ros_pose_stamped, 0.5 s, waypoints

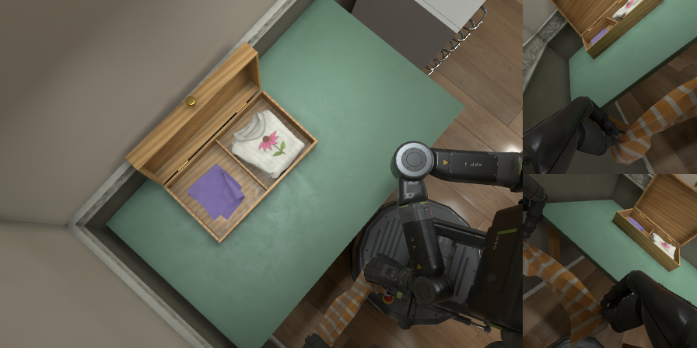R 312 147 834, -8 13 -99, 98 -15 -10, 0, tips 17 36 123, 24 48 125, 6 42 124, -10 43 56, -22 42 51. L 392 366 834, -10 4 -99, -93 34 10, 0, tips 10 -35 125, 23 -44 123, 6 -48 125, -10 -43 56, -22 -41 51. Base. Camera 639 171 2115, 5 -14 -99, -93 -36 0
right_pose: {position: {x: 0.3119, y: 0.1474, z: 0.8341}, orientation: {x: -0.759, y: -0.647, z: -0.013, w: 0.077}}
right_gripper: {position: 0.0000}
right_thumb: {thumb_x: 0.0175, thumb_y: 0.0364, thumb_z: 0.1227}
right_index: {index_x: 0.0239, index_y: 0.0477, index_z: 0.1248}
right_middle: {middle_x: 0.0056, middle_y: 0.0425, middle_z: 0.1235}
right_ring: {ring_x: -0.0100, ring_y: 0.0432, ring_z: 0.0557}
right_little: {little_x: -0.0219, little_y: 0.0419, little_z: 0.0509}
left_pose: {position: {x: 0.3917, y: 0.3661, z: 0.8344}, orientation: {x: 0.572, y: -0.818, z: -0.043, w: 0.029}}
left_gripper: {position: 0.0000}
left_thumb: {thumb_x: 0.0099, thumb_y: -0.0345, thumb_z: 0.1249}
left_index: {index_x: 0.0226, index_y: -0.0437, index_z: 0.1234}
left_middle: {middle_x: 0.0060, middle_y: -0.0482, middle_z: 0.1249}
left_ring: {ring_x: -0.0105, ring_y: -0.0430, ring_z: 0.0558}
left_little: {little_x: -0.0218, little_y: -0.0414, little_z: 0.0509}
base: {forward: 0.0000, left: 0.0000, turn_left: 0.000}

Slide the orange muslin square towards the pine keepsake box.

right_pose: {position: {x: 0.3142, y: 0.1465, z: 0.8332}, orientation: {x: -0.759, y: -0.647, z: -0.013, w: 0.077}}
right_thumb: {thumb_x: 0.0195, thumb_y: 0.0669, thumb_z: 0.1078}
right_index: {index_x: 0.0178, index_y: 0.0312, index_z: 0.1163}
right_middle: {middle_x: 0.0041, middle_y: 0.0305, middle_z: 0.1154}
right_ring: {ring_x: -0.0100, ring_y: 0.0428, ring_z: 0.0556}
right_little: {little_x: -0.0215, little_y: 0.0419, little_z: 0.0508}
left_pose: {position: {x: 0.3945, y: 0.3655, z: 0.8338}, orientation: {x: 0.572, y: -0.818, z: -0.043, w: 0.029}}
left_gripper: {position: 0.0006}
left_thumb: {thumb_x: 0.0199, thumb_y: -0.0743, thumb_z: 0.1046}
left_index: {index_x: 0.0174, index_y: -0.0301, index_z: 0.1162}
left_middle: {middle_x: 0.0041, middle_y: -0.0310, middle_z: 0.1144}
left_ring: {ring_x: -0.0107, ring_y: -0.0433, ring_z: 0.0556}
left_little: {little_x: -0.0209, little_y: -0.0406, little_z: 0.0516}
base: {forward: -0.0001, left: 0.0000, turn_left: 0.000}
